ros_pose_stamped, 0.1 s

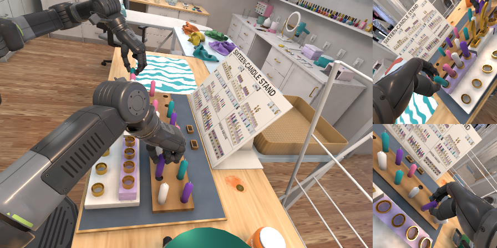R 572 -169 105, 0 0 -100, 97 26 0, 12, tips 15 33 124, 24 60 126, 6 59 126, -10 40 61, -21 40 55. L 490 232 140, 3 -6 -100, -91 42 -5, 14, tips 15 -33 124, 24 -66 126, 6 -58 124, -10 -43 56, -22 -42 50. Base. Camera 492 -510 508, 26 74 -62, 96 -17 20
right_pose: {position: {x: 0.5719, y: -0.1686, z: 0.1047}, orientation: {x: -0.608, y: -0.794, z: 0.001, w: 0.001}}
right_gripper: {position: 0.0124}
right_thumb: {thumb_x: 0.0149, thumb_y: 0.0326, thumb_z: 0.1242}
right_index: {index_x: 0.0237, index_y: 0.0605, index_z: 0.1255}
right_middle: {middle_x: 0.0058, middle_y: 0.0594, middle_z: 0.1258}
right_ring: {ring_x: -0.0098, ring_y: 0.0401, ring_z: 0.0612}
right_little: {little_x: -0.0210, little_y: 0.0401, little_z: 0.0554}
left_pose: {position: {x: 0.4903, y: 0.2318, z: 0.1404}, orientation: {x: 0.539, y: -0.842, z: 0.032, w: 0.002}}
left_gripper: {position: 0.0141}
left_thumb: {thumb_x: 0.0147, thumb_y: -0.0328, thumb_z: 0.1238}
left_index: {index_x: 0.0238, index_y: -0.0657, index_z: 0.1257}
left_middle: {middle_x: 0.0058, middle_y: -0.0582, middle_z: 0.1238}
left_ring: {ring_x: -0.0103, ring_y: -0.0428, ring_z: 0.0556}
left_little: {little_x: -0.0219, little_y: -0.0417, little_z: 0.0505}
base: {forward: 0.0000, left: 0.0000, turn_left: 0.000}

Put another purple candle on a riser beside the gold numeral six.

right_pose: {position: {x: 0.5531, y: -0.1482, z: 0.1465}, orientation: {x: -0.591, y: -0.807, z: 0.002, w: 0.001}}
right_gripper: {position: 0.0000}
right_thumb: {thumb_x: 0.0159, thumb_y: 0.0473, thumb_z: 0.1203}
right_index: {index_x: 0.0226, index_y: 0.0534, index_z: 0.1238}
right_middle: {middle_x: 0.0056, middle_y: 0.0526, middle_z: 0.1228}
right_ring: {ring_x: -0.0098, ring_y: 0.0401, ring_z: 0.0591}
right_little: {little_x: -0.0210, little_y: 0.0394, little_z: 0.0546}
left_pose: {position: {x: 0.4895, y: 0.2321, z: 0.1472}, orientation: {x: 0.539, y: -0.842, z: 0.033, w: 0.002}}
left_gripper: {position: 0.0246}
left_thumb: {thumb_x: 0.0147, thumb_y: -0.0258, thumb_z: 0.1248}
left_index: {index_x: 0.0238, index_y: -0.0706, index_z: 0.1258}
left_middle: {middle_x: 0.0058, middle_y: -0.0672, middle_z: 0.1248}
left_ring: {ring_x: -0.0103, ring_y: -0.0418, ring_z: 0.0596}
left_little: {little_x: -0.0219, little_y: -0.0407, little_z: 0.0535}
base: {forward: 0.0000, left: -0.0001, turn_left: 0.000}
